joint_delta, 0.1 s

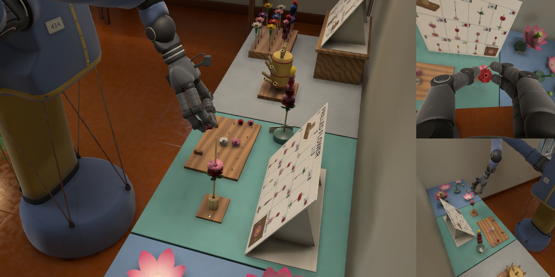R joints 134 39 -129 119 -66 -11 -115, 819 -272 313, 57 -14 -81, 8 -97 23, 21, tips 0 -23 176, 15 18 177, -15 23 178. Torso joints 568. Camera 1181 -1127 981, -31 72 -62, 92 40 1

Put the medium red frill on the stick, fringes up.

R495529512492488500464485t500505499i500500501m500494498 T501
